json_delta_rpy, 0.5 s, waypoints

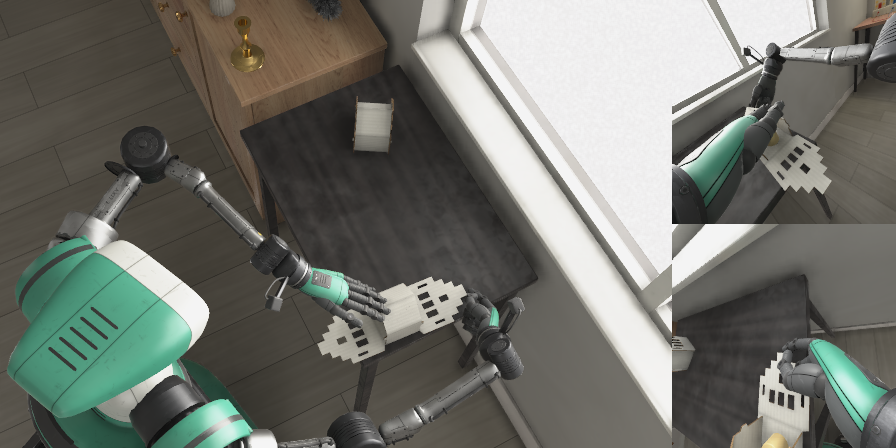R 695 -263 848, -15 92 -37, 73 -15 -66, 0, tips 33 78 95, 29 109 122, 5 40 64, -10 38 59, -22 37 55. L 461 -139 883, -8 -36 -93, -71 68 -20, 29, tips 55 -104 74, 27 -143 97, 5 -153 102, -19 -145 97, -39 -121 88. Base. Camera 116 -503 2450, 28 31 -91, 76 -65 2

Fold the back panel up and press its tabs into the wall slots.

{"right": {"position": {"x": 0.2, "y": -0.3, "z": 0.1}, "thumb": {"thumb_x": 0.1, "thumb_y": -0.1, "thumb_z": 0.1}, "index": {"index_x": 0.1, "index_y": 0.1, "index_z": 0.0}, "middle": {"middle_x": 0.0, "middle_y": 0.0, "middle_z": -0.1}, "ring": {"ring_x": 0.0, "ring_y": 0.0, "ring_z": -0.1}, "little": {"little_x": 0.2, "little_y": -0.3, "little_z": 0.5}}, "left": {"position": {"x": 16.5, "y": 5.8, "z": -9.3}, "rotation": {"roll": 11.2, "pitch": -17.4, "yaw": -6.3}, "grip": 0.30, "thumb": {"thumb_x": -0.5, "thumb_y": -0.2, "thumb_z": 0.1}, "index": {"index_x": -0.1, "index_y": 0.5, "index_z": 0.4}, "middle": {"middle_x": -2.4, "middle_y": 1.2, "middle_z": 1.5}, "ring": {"ring_x": 2.1, "ring_y": 4.0, "ring_z": 5.1}, "little": {"little_x": -0.4, "little_y": -2.1, "little_z": -3.2}}, "base": {"forward": -0.1, "left": 0.0, "turn_left": 0.0}}
